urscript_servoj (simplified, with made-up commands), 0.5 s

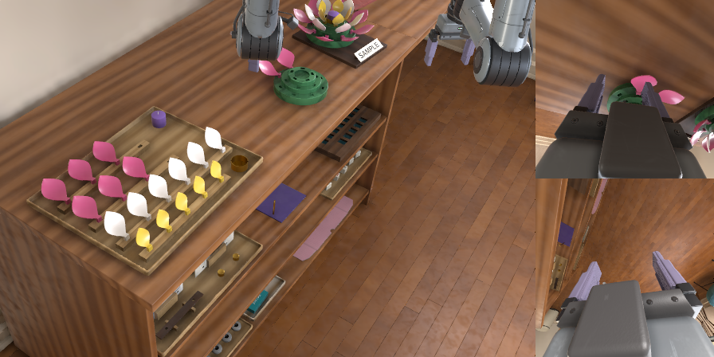R joints -26 -5 10 119 4 -93 -15, 274 -296 176, 0 0 -100, 0 -100 0, 94. L joints 0 1 -7 83 -10 -83 78, 418 190 93, 0 0 -100, 87 -49 0, 67. Torso joints 675. Base. Camera -1084 437 1071, 71 -14 -69, -14 -99 6
right: servoj([-0.4563, -0.0814, 0.1690, 2.0768, 0.0675, -1.6145, -0.2549])
right: rq_move(0)
left: servoj([-0.0037, 0.0190, -0.1282, 1.4497, -0.1827, -1.4419, 1.3682])
left: rq_move(73)
set_torso([0.675])
set_base([0.000, 0.000, 0.0000])

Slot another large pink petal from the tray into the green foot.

right: servoj([-0.4570, -0.0801, 0.1681, 2.0773, 0.0677, -1.6139, -0.2537])
left: servoj([-0.2794, -0.0261, 0.2030, 1.6998, -0.3476, -1.4313, 1.1511])
set_base([0.000, 0.000, 0.0001])
